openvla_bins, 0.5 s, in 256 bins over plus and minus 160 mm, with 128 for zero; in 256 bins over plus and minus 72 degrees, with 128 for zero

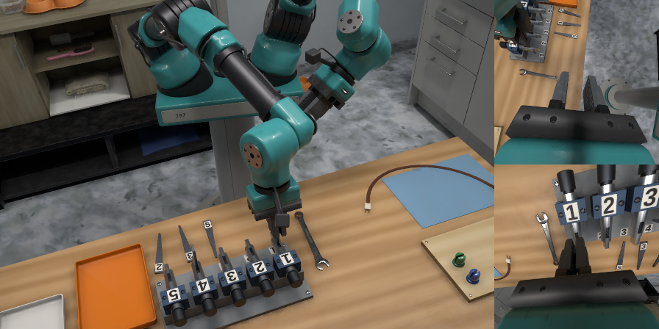R 61 128 945, 12 85 51, -95 26 -20, 4. L 132 -117 1035, -67 71 22, -30 -53 79, 28. Camera 832, -7 -76 -65

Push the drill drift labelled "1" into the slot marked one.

128 128 128 128 128 128 50 128 128 128 128 128 128 75
